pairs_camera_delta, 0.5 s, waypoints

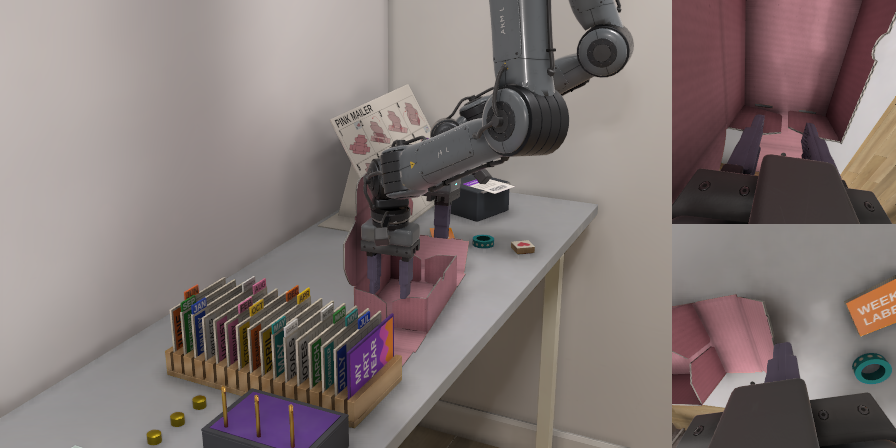R 225 19 1999, -4 98 19, 36 -16 92, 0. L 97 115 1694, 1 94 34, 92 13 -38, 47. Base. Camera 1552, -3 -94 -34

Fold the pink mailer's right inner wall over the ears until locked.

R: position x=-30 y=-15 z=-86 rotation rx=-0.6 ry=-0.2 rz=+0.5 grip=+40 | L: position x=+6 y=+13 z=+2 rotation rx=+0.4 ry=+0.5 rz=-0.6 grip=+2 | base forward=+0 left=+0 turn_left=+0.0
